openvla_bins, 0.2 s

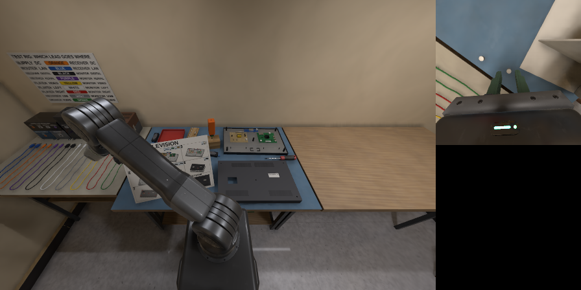R -498 120 863, 13 61 78, 69 51 -51, 29. Base. Head 0 45. Camera 757, 0 -71 -71

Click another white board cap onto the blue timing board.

128 129 129 128 128 128 67 128 128 128 128 128
